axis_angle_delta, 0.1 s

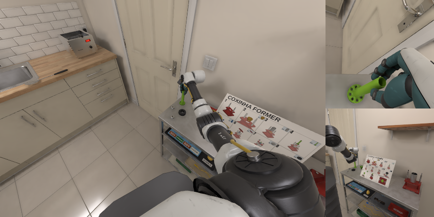R 600 -491 119, 0 0 -100, 99 -17 0, 13, tips 14 30 124, 25 57 126, 6 58 125, -10 40 62, -21 40 56. Base. Head -27 48. Camera 63 -41 698, 59 -30 -75, -45 -89 0

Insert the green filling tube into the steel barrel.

position: -0.3 0.2 2.4; gripper: 0.0; thumb: 0.3 1.6 -0.4; index: -0.2 -0.9 -0.3; middle: 0.0 -0.7 -0.3; ring: 0.0 0.0 -0.3; little: 0.1 0.1 -0.2
base: 0.0 0.0 0.0
